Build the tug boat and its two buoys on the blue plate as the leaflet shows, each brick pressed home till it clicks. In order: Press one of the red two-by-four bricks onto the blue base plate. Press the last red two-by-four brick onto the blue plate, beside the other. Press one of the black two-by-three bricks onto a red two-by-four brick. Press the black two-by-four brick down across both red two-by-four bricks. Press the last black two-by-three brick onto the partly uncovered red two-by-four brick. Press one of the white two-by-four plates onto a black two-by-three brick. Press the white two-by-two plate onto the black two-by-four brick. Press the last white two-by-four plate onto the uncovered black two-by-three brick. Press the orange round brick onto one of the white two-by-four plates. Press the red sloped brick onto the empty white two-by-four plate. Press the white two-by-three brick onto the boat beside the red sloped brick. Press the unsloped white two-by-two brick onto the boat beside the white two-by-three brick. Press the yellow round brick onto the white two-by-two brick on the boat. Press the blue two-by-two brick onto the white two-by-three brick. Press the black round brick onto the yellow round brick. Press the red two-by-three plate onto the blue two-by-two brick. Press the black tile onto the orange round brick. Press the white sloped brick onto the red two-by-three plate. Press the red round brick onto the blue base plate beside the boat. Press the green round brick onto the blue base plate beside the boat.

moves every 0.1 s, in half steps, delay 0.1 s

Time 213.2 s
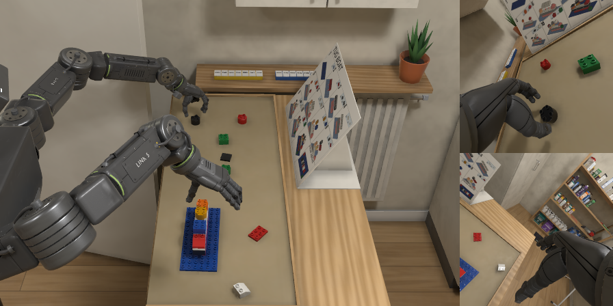C540 R494713465500600500600500501081t513490603i518589604m503590605r489590602l476588586e436664396 L474782641500600500413500450050t513492604i520430606m505430605r492466555l482468550e391714594

hold
hold
hold
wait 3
L499496494
hold
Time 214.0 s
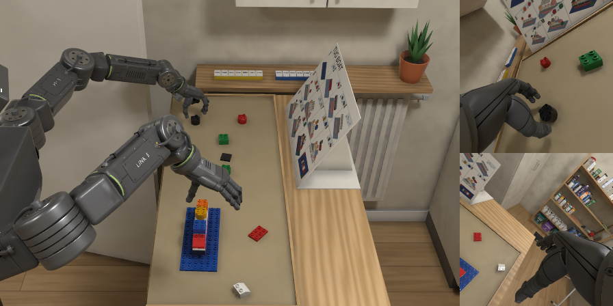C540 R494713465500600500600500501081t513490603i518589604m503590605r489590602l476588586e436664396 L474783641500600501414500450050t513492604i520430606m505430605r492466555l482468550e393714594

hold
hold
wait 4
L498516496499500498500t500495500i499503499m500505500
L498532496
L498534496t500495500i500504500m500505500
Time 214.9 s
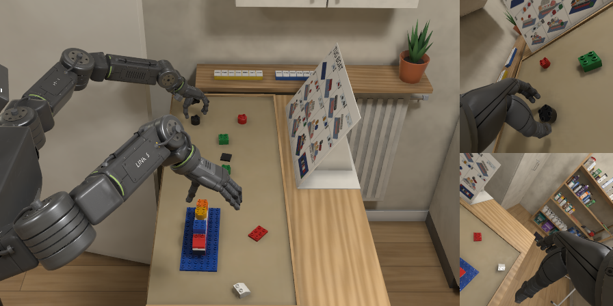C540 R494713465500600500600500501081t513490603i518589604m503590605r489590602l476588586e436664396 L474784641500600500414500450048t513491604i520430606m505431605r492466555l482468550e393714594

L497524499500498500500t500496500i500505500m500505500
L497510499t500496500m500505500
Lt500496500i500505500m500505500
L498498496t500496500i500505500m500505500
Lt500496500m500505500
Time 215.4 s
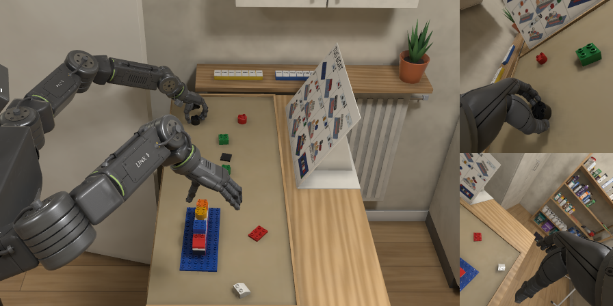C540 R494713465500600500600500501081t513490603i518589604m503590605r489590602l476588586e436664396 L474789641500600500414500449033t513484604i520437605m505439605r492466555l482468550e395715594

Lt500496500i500505500m500505500
L499496494t500501500i500505500m500501500
L499486480500502500500t500499500i500501500m500501500
L500474460500506500500t500492499i500501500m500503499
L503466427500510500500t501485497i499503499m500506498r500500497l501500498
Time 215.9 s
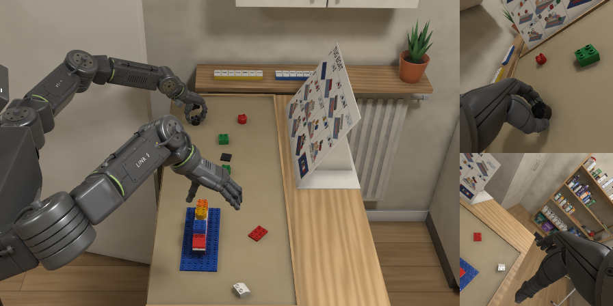C540 R494713465500600500600500501081t513490603i518589604m503590605r489590602l476588586e436664396 L474788639500600500414500449028t513483605i520442606m505443606r492466555l482468550e394715594

L506464398500512500500t501487497i499504499
L507466375500514500500t501487497i499506498m500507497
L508466363500516500500t501487497i499507498m499508497r500500498l501500498
L510464358500518500500t501486496r500500498
L511464355499518498500r500500498l500500498
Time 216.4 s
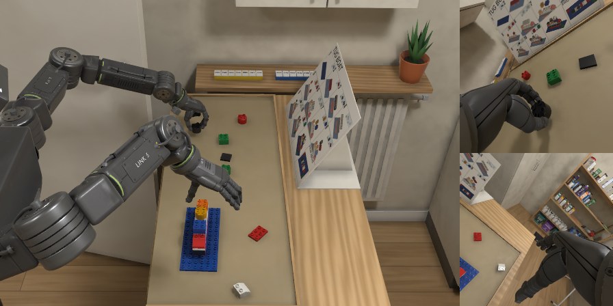C540 R494713464500600500600500501081t513490603i518589604m503590605r489590602l476588586e436664396 L476782618500600501410500457025t513480604i520442605m505443605r492466552l483468547e385714595

L510464353497518499500r500500498l500500498
L510464353497518499500t501486497r500500498
L508466354498520501500
L509466356498520501500r500499498l500499499
L511466355498520501500
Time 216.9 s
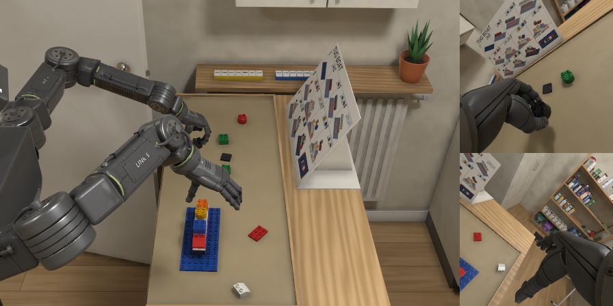C540 R494713465500600500600500501081t513490603i518589604m503590605r489590602l476588586e436664396 L478775589501600501405501469025t513480604i520442605m505443605r492466549l483467545e383713595

L510466353498518501500
Re500502500 L510466353498518501500e556482491
L508466354498518501500r499499499l500499499
L509464356500518500500
L509466356500518500500
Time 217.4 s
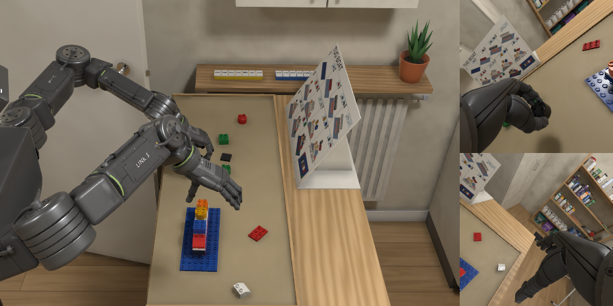C540 R494713465500600500600500501081t513490603i518589604m503590605r489590602l476588586e436664396 L481768560500600500402500481025t513480604i520442605m505443605r492465548l482466543e392711594

L509466356500518500500
L509466356498518501500e593466463
L509466356498518501500
L510468358498518501500
L508476368500518500500
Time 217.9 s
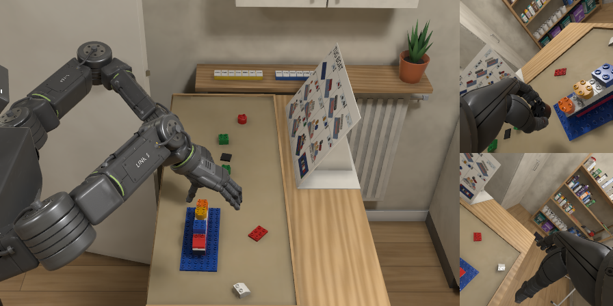C540 R494713465500600500600500501081t513490603i518589604m503590605r489590602l476588586e436665396 L483762535500600500400500492025t513480604i520442605m505443605r491464547l482466543e409705589

L507490382500516500500
L503508415
L501524450t500486496l500499500
L500522478
Le510502493
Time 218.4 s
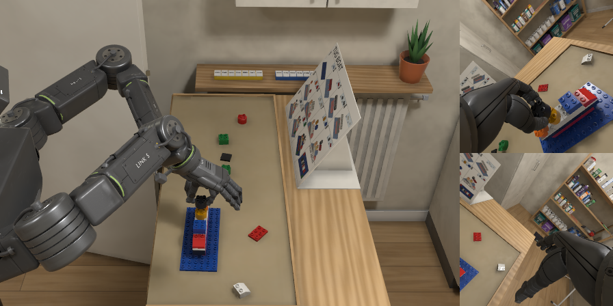C540 R494713464500600500600500501081t513490603i518589604m503590605r489590602l476588586e436664396 L485762513500600500400500502025t513480604i520442605m505443605r491464547l482465543e424702579

hold
hold
hold
L497498499500502500500
hold
hold
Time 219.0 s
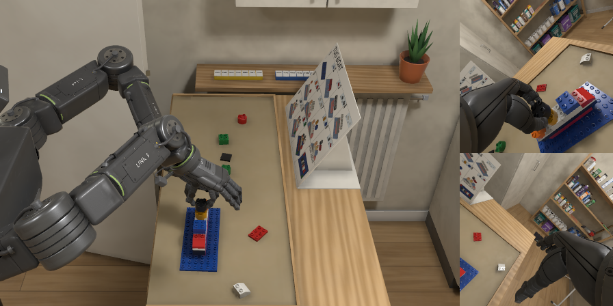C540 R494713464500600500600500501081t513490603i518589604m503590605r489590602l476588586e436664396 L485763512500600500400500502025t512480604i520442605m505443605r491464547l482465543e425702578

hold
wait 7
L498500501
hold
hold
hold
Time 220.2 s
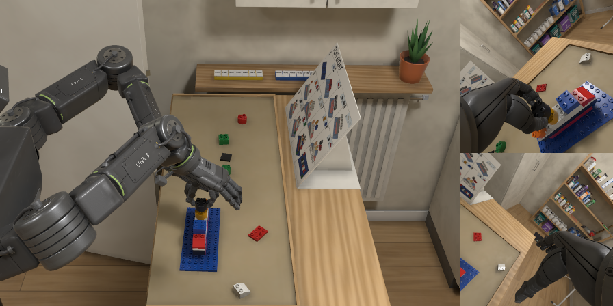C540 R494713464500600500600500501081t513490603i518589604m503590605r489590602l476588586e436664396 L485763513500600500400500503025t512480604i520442605m505443605r491464547l482465543e425703579

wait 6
L497502499
L496508500
L496510500
L495510498
L496510497
L496508497
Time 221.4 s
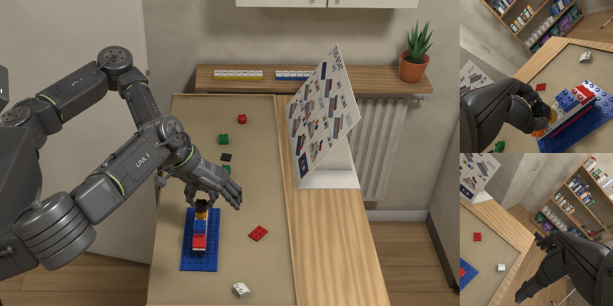C540 R494713465500600500600500501081t513490603i518589604m503590605r489590602l476588586e436664396 L485765513500600500400500503025t512480604i520442605m505443605r491464547l482465543e425703579

L499508498
L499506498
hold
hold
hold
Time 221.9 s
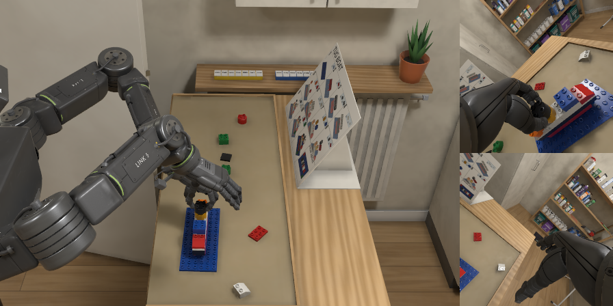C540 R494712464500600500600500501081t513490603i518589604m503590605r489590602l476588586e436664396 L485766513500600500400500503025t512481604i520442605m504444605r491464547l482465543e425704579

L497506499t501483496i499509498m501508498
L497510499t503472491i498514496m500513495
L497514499t503468488i498516495m500515494
L497518499t503467487i498517494m500516493
L499520498t504468487
L499518498
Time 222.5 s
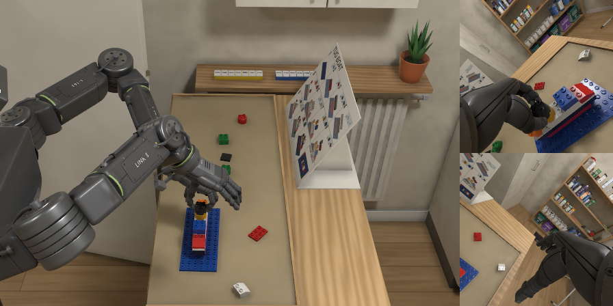C540 R494712464500600500600500501081t513490603i518589604m503590605r489590602l476588586e436664396 L484767513500600500400500503024t512480604i519443605m505444605r491464547l482465543e425705579

hold
Lt504467486i499515495
hold
L497516499
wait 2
L496508497t502482495i499508498m499508497
L496502497t499500500i500501500m500501500
L497500499t500501500i500499500m500499500
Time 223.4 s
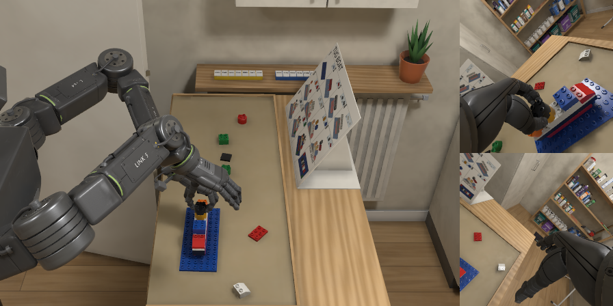C540 R494713464500600500600500501081t513490603i518589604m503590605r489590602l476588586e436664396 L485767513501600500400501502024t512481604i521443604m507444604r491464547l482465543e425705579

L496498497t500501500i500499500m500498500
L496492497t500501500i500498500m500498500
L496486497t500502500i500497500m500497500
L497470499t501508500i500491500m500491500r500500501l500502502
L502454499500502500500t501509500i499488500m500489500r501503503l500501503e496478500
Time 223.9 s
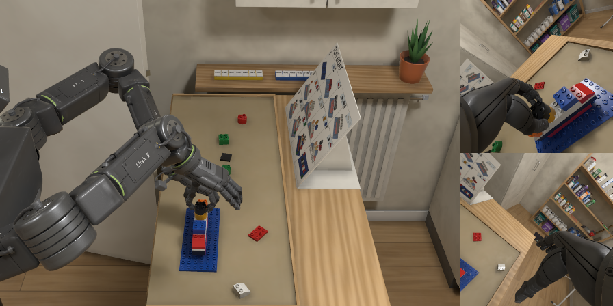C540 R494713464500600500600500501081t513490603i518589604m503590605r489590602l476588586e436664396 L485767513500600500400500503030t512484604i521441605m506441605r491464547l482465543e425705579

L515436499500510500500i499492500m499491500r500502505l501502504e495466498
L532432497500520500500t500503500r500501503
L553454498500530500500r500500502l500500501
L571486497500538500500i500499501m500499501r500500502l500500501
L582518498499542498500l500500501
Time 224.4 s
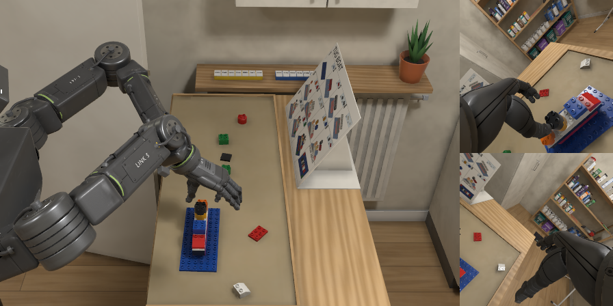C540 R494712464500600500600500501081t513490603i518589604m503590605r489590602l476588586e436664396 L489756513500600500401500511050t512492604i520430605m506430605r492466552l482467547e424700578

L587536498499544498500r500500502
L584544497499544498500r500500502l500500501
L578544498501540497500l500500501
L564538498500534496500e538520465
L551530498500526496500l501500501
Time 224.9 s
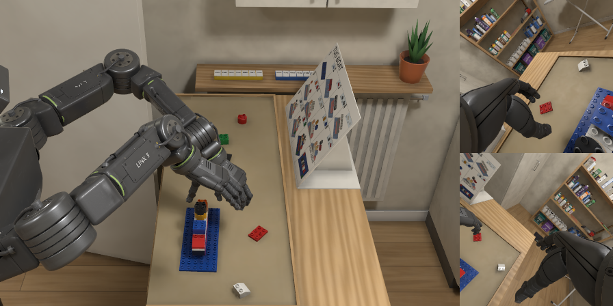C540 R494713465500600500600500501081t513490603i518589604m503590605r489590602l476588586e436664396 L506762513499600500408499540051t512492604i520429606m506429606r492467555l482467549e431703573

L531518500
L515508499499508498500
hold
hold
hold
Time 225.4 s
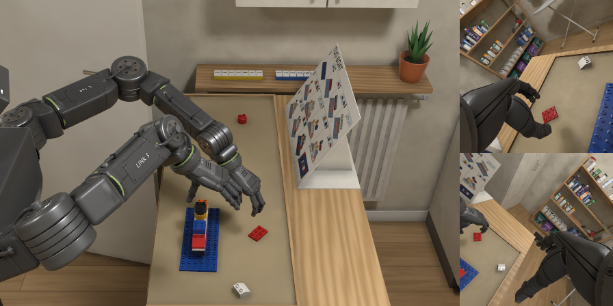C540 R494713464500600500600500501081t513490603i518589604m503590605r489590602l476588586e436664396 L513766513500600500414500551051t512492604i520429606m506429606r492467555l482467550e435705569

hold
Li500499500m500501499
Lt500504501i498495500m499510497
Lt501511501i496488500m498526484
Lt500515499i495486499m499530468
Lt500513498i494488498m501522465
Lt500508498i496493498
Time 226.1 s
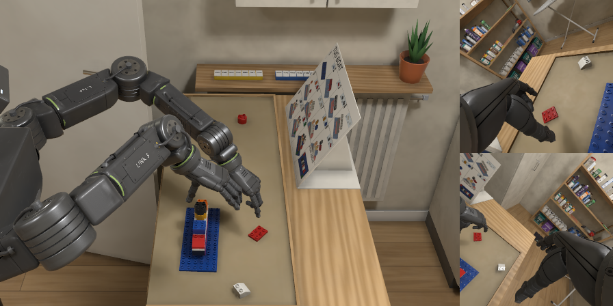C540 R494713464500600500600500501081t513490603i518589604m503590605r489590602l476588586e436664396 L513766513500600500414500551054t512505604i516416605m504459581r492467555l482467550e435705569

Li498497499
Lm500501495
Lm500500496
hold
hold
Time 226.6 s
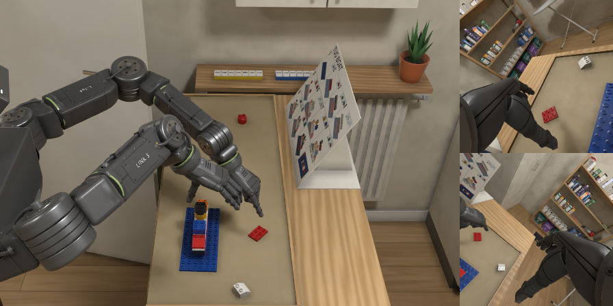C540 R494713464500600500600500501081t513490603i518589604m503590605r489590602l476588586e436664396 L513766513500600500414500551060t513510603i513411604m505463562r492467555l482467550e435705569

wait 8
L504508500500504500500t500497501i500501500
L513522500500508500500t500491499i500506501
L526548498500514500500t500486495i500511497
L535572498502518499500t500485488i500515490
L539586498502520499500t500488488i500513487
